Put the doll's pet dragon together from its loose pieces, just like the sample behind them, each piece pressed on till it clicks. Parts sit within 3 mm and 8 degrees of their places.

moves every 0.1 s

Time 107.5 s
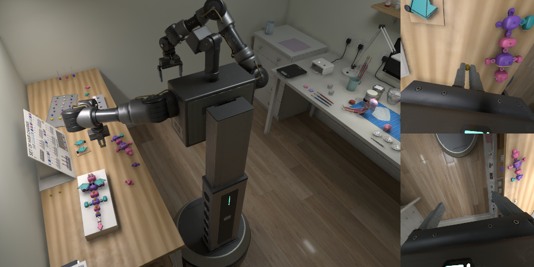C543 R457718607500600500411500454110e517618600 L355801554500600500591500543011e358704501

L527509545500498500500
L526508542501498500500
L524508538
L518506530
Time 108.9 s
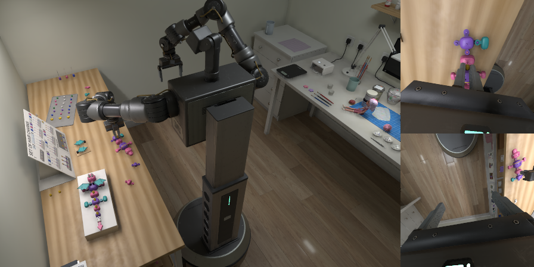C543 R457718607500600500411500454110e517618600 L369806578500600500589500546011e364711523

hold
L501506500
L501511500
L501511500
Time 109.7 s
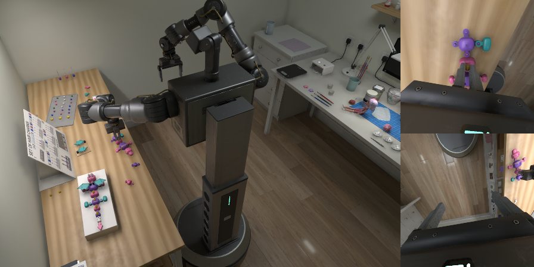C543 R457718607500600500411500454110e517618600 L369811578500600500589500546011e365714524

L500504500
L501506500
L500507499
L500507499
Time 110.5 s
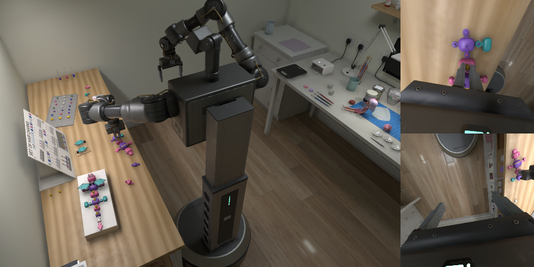C543 R457718607500600500411500454110e517619600 L369812578500600500589500546011e365714524

L500497499
hold
L501497500
hold
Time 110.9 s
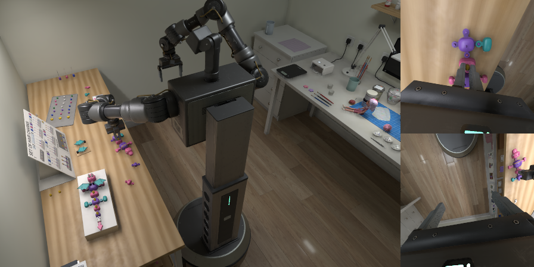C543 R457718607500600500411500454110e517619600 L369811578500600500589500546011e365714524

hold
L500502500
L500503500
L500503500
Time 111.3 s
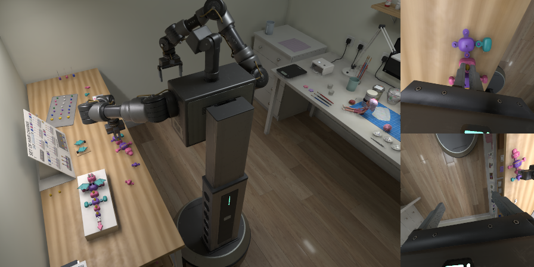C543 R457718607500600500411500454110e517618600 L369812578500600500589500546011e365714524

L500501500500500500510
L500501500500500500509
hold
hold
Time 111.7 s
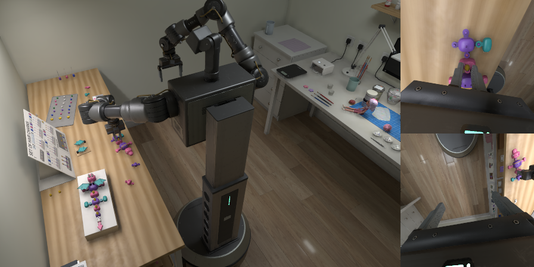C543 R457718607500600500411500454110e517618600 L369812578500600500589500546020e365714524

L500498499
L499488499
L495479497500499501500
L481480489500492500500
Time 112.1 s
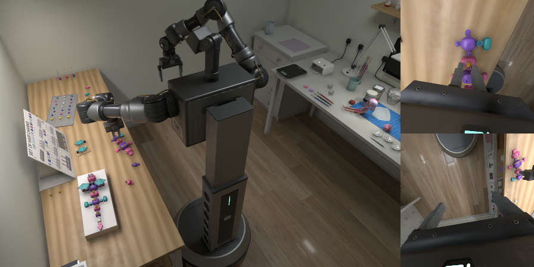C543 R457718607500600500411500454110e517618600 L367807577500600500588500547020e364712523

L466487478500482500500
L457492470500474500500
L455492465500468500505
L459491462500463500500
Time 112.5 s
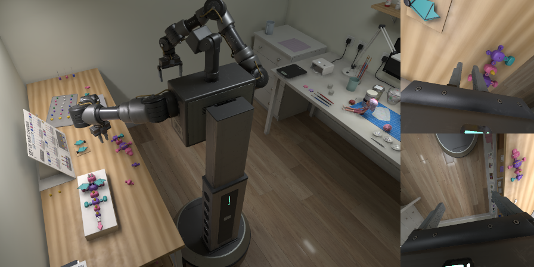C543 R457718607500600500411500454110e517618600 L352803566500600500568500574024e360709512

L463491459500459500500
L468490455500456500500
L472489452500453500500
L478489450500452500500
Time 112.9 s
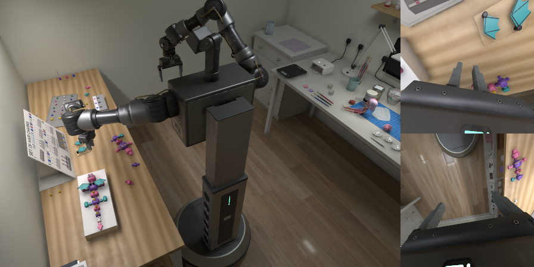C543 R457718607500600500411500454110e517618600 L337798545500600500502500600025e358706496

L484490450500452500500e500485458
L489490449500451500500
L492490448499451500500
L495491447499452500500
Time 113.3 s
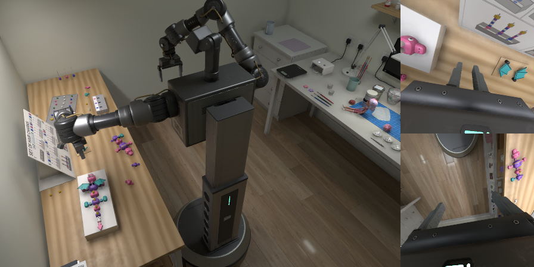C543 R457718607500600500411500454110e517618600 L332794523500600500437500577025e359700478

L496493447500452500500
L495495445500451500500
L493498446500452500500
L488505447500455500500
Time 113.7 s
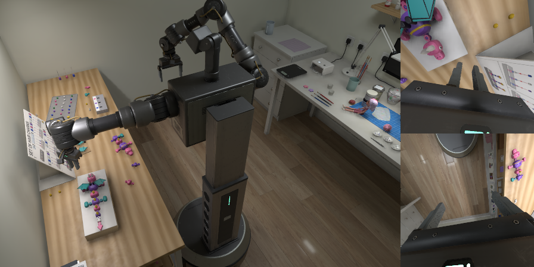C543 R457718607500600500411500454110e517618600 L330793500500600500402500519025e363693462

L482512450500457500500
L473520459500460500500
L466527469500464500500
L465530481500471500500
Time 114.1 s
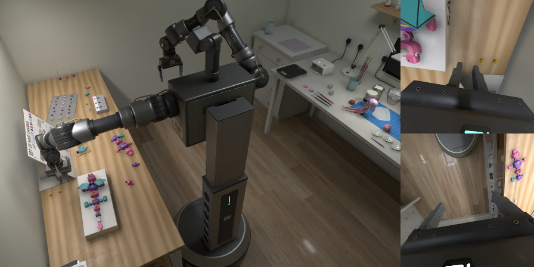C543 R457718607500600500411500454110e517618600 L318802485500600500407500464025e363695461

L467528489500478500500
L474522496500487501500
L483515499500494501500
L492508500
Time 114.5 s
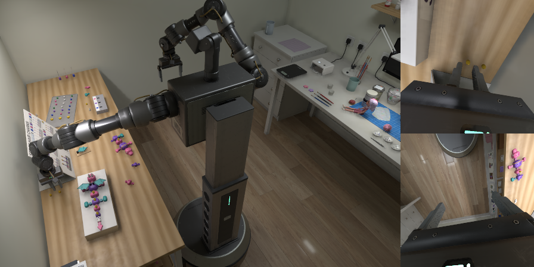C543 R457718607500600500411500454110e517618600 L308811482500600500415501448025e361708474

hold
hold
L500500501
hold
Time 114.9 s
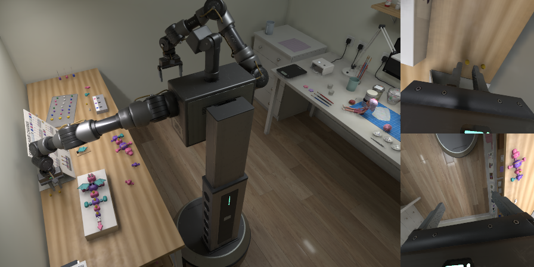C543 R457718607500600500411500454110e517618600 L308811482500600500414500448025e361709476

hold
hold
hold
L500509500
L500518500
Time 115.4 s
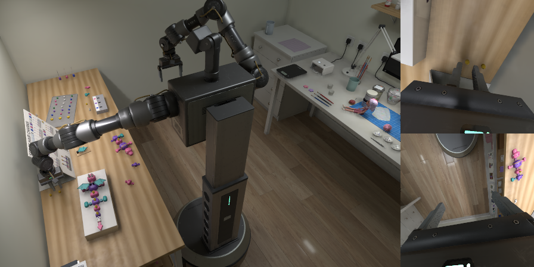C543 R457718607500600500411500454110e517618600 L308812482500600500414500448025e361710477

L500520500
L500514500
L500508500
hold
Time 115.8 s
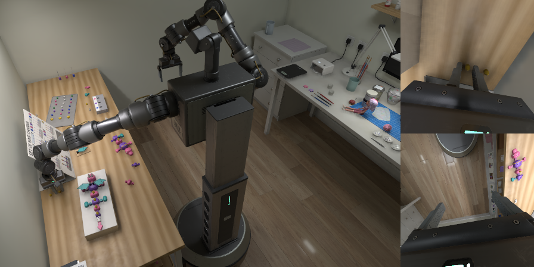C543 R457718607500600500411500454110e517618600 L308819483500600500414500448025e362716482

hold
hold
L500500500500500500476
hold
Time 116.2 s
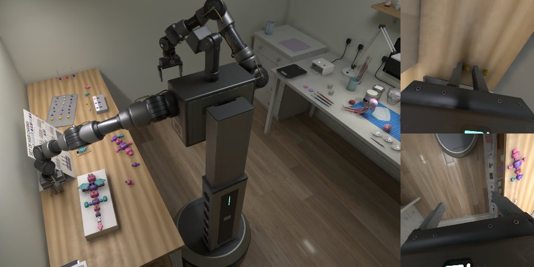C543 R457718607500600500411500454110e517618600 L308819482500600500414500448022e362717482

hold
hold
hold
hold
L503494500
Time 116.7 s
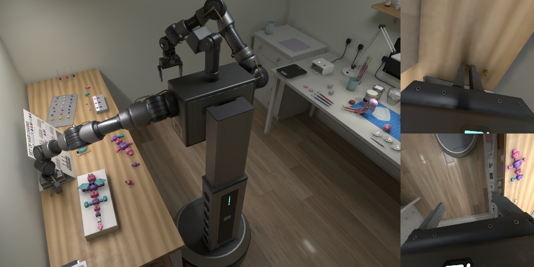C543 R457718607500600500411500454110e517618600 L308819483500600500414500448011e362717482

L507484501
L515474502
L526466506
L534462512
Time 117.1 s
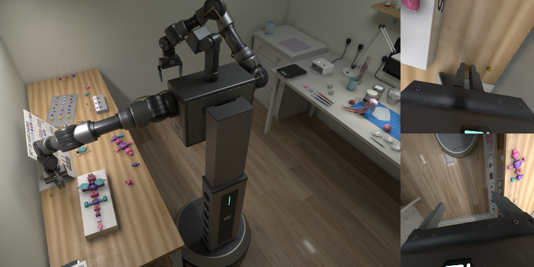C543 R457718607500600500411500454110e517618600 L315808484499600500414499448011e362704468

L537464519
L537469528500501499500
L534476536
L529485542500501499500
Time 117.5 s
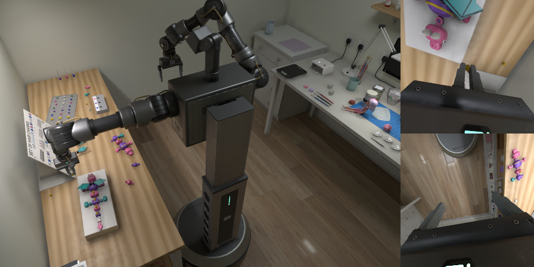C543 R457718607500600500411500454110e517618600 L330796497499600500414499449011e364692459

L525493547
L521500551500501499500
L517504552
L515507553500501500500e492520535
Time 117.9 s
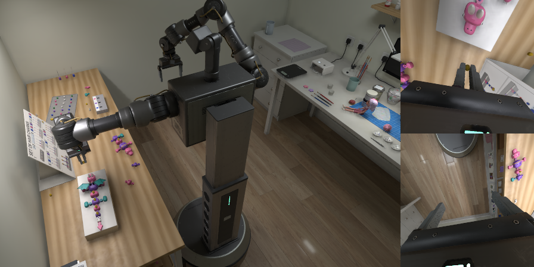C543 R457718607500600500411500454110e517618600 L338796518500600500413500450011e362698467

L514508553
L513509552500501500500
L514511552
L514511552500501500500
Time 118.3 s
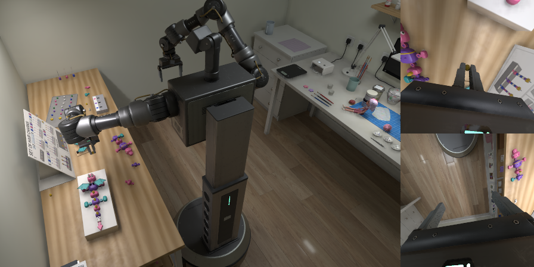C543 R457718607500600500411500454110e517618600 L344800540500600500413500451011e359707484

L514510552
L515510551e503513546
L517509552500501501500e504507549
L518507551e506504549
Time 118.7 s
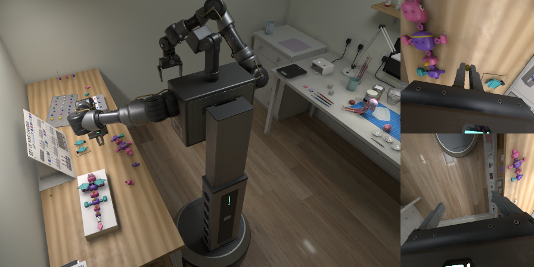C543 R457718607500600500411500454110e517618600 L350804561500600500412500453011e361713504

L520506550500501500500e509505549
L521506548
L520505544
L518503537
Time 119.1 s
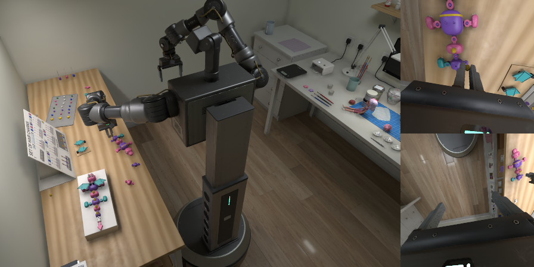C543 R457718607500600500411500454110e517618600 L358806579500600500412500453011e365715524

L513502526
L508501515
L504500506
L501500501
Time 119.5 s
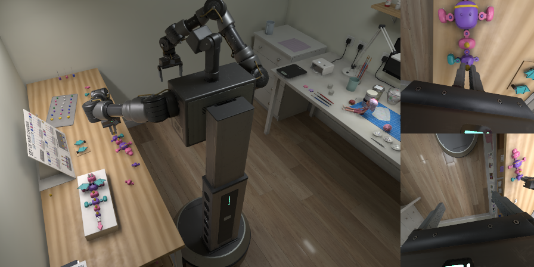C543 R457718607500600500411500454110e517618600 L361807586500600500412500453011e368716531

hold
hold
L500505500
L500510500
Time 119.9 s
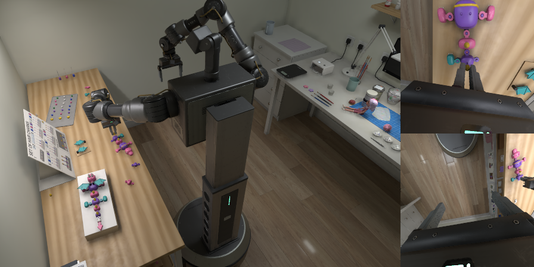C543 R457718607500600500411500454110e517618600 L361808586500600500412500453011e369717531

L500511500
L500507500
L500504500
L500503500
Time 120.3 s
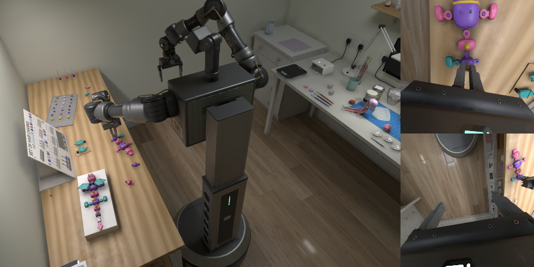C543 R457718607500600500411500454110e517618600 L361811586500600500412500453011e370719532

L500504500
L500504500
L501506500
L500506500
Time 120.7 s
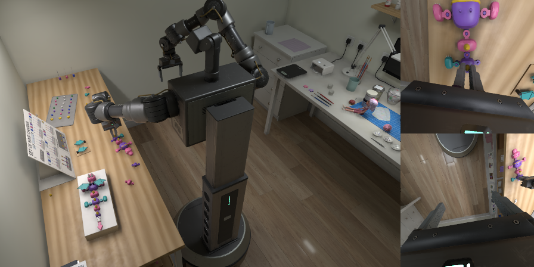C543 R457718607500600500411500454110e517618600 L361813586500600500412500453011e370719532

L500506500
L500506500
L500504500
L500501500
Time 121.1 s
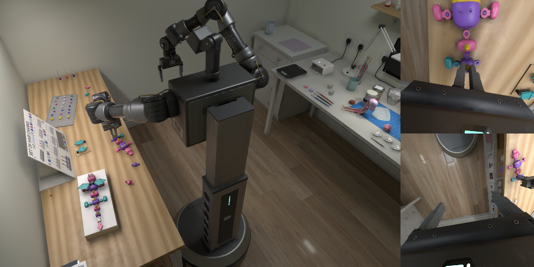C543 R457718607500600500411500454110e517618600 L361813586500600500412500453011e370720532

L500498500
L500496500
hold
L501497500
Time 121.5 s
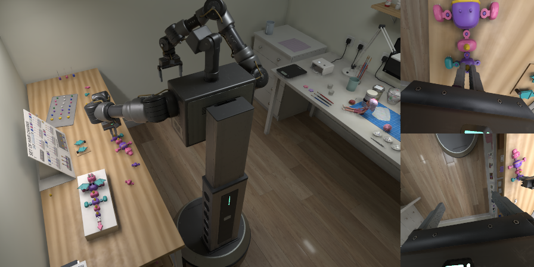C543 R457718607500600500411500454110e517618600 L361812586500600500412500453011e370719532

hold
hold
L500502500
L500503499
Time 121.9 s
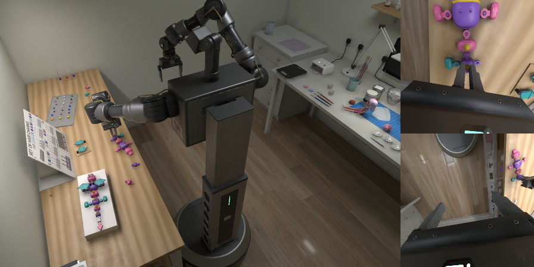C543 R457718607500600500411500454110e517618600 L361812587500600500412500453011e370719532

L501503499
L501501500500500500510
L500500500500500500508
L500500500
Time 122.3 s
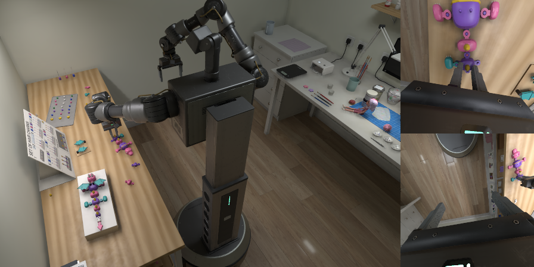C543 R457718607500600500411500454110e517618600 L361813586500600500412500453021e370720532

hold
L500498500
L500489500
L499478498500502500500
